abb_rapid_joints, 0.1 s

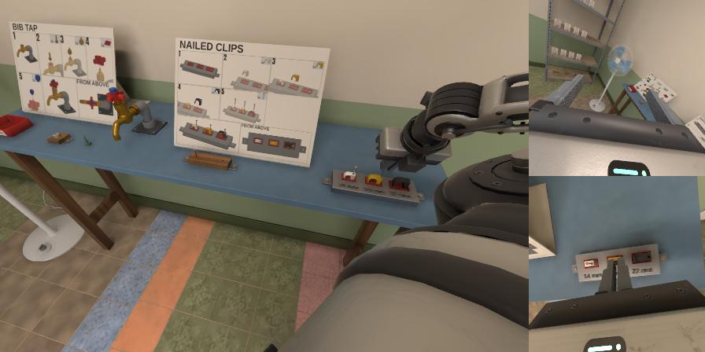R joints 55 131 -82 137 -119 49 75, 217 -518 86, 30 -34 -89, -76 -65 -1, 5. L joints 7 55 71 127 -106 86 17, 326 499 424, 99 9 -7, 10 -97 23, 110. Torso joints 374. Head -40 44. Camera 103 -53 431, 55 -46 -70, -64 -77 0
T_ROB_R: MoveAbsJ [54.9,131.0,-82.4,137.3,-118.9,48.6,74.7], vmax, fine, tool0;
T_ROB_R: g_MoveTo 5.0;
T_ROB_L: MoveAbsJ [6.5,54.9,71.3,126.7,-105.9,85.9,17.3], vmax, fine, tool0;
T_ROB_L: g_MoveTo 110.0;
Set_torso [374.4];
Set_head [-40.0,44.4];

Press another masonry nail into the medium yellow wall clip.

T_ROB_R: MoveAbsJ [55.0,130.3,-83.0,136.9,-119.9,48.4,75.3], vmax, fine, tool0;
T_ROB_R: g_MoveTo 0.1;
